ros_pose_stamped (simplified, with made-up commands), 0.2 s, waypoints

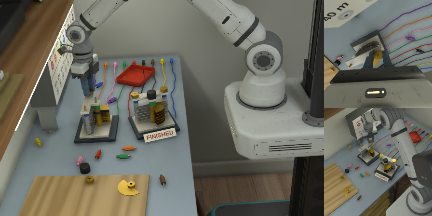R 644 -134 138, 0 0 -100, -39 -92 0, 25. Base. Camera 374 1312 924, 1 -85 -52, -100 3 -6
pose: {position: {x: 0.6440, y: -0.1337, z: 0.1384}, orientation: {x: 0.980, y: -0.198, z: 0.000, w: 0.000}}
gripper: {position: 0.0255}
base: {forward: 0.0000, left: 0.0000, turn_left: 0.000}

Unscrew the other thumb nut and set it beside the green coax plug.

pose: {position: {x: 0.6441, y: -0.1336, z: 0.1381}, orientation: {x: 0.980, y: -0.198, z: 0.000, w: 0.000}}
gripper: {position: 0.0000}
